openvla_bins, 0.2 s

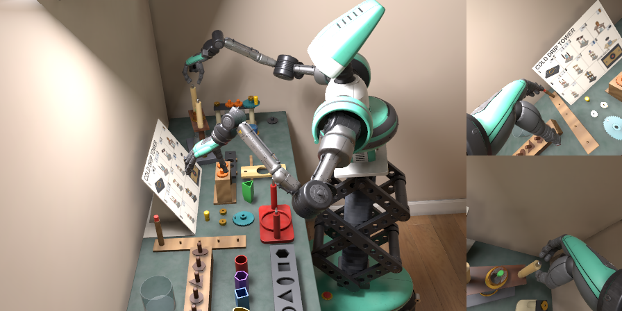R -170 -325 2170, -2 83 55, -95 -19 26, 27, tips 15 26 124, 24 68 125, 6 68 125, -10 40 66, -21 39 60. L -83 43 1633, 8 84 54, 98 5 -21, 96, tips 15 12 123, 21 -106 124, 4 -106 125, -12 -107 122, -28 -104 102. Base. Camera 1226, -8 -84 -54

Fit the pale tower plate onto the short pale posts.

146 126 108 128 106 113 144 128 119 128 128 137 128 128 137 128 128 128 128 128 128 128 128 128 128 128 128 128 255 128 128 128 128 128 128 128 128 128 128 128 128 128 128 128 128 128 128
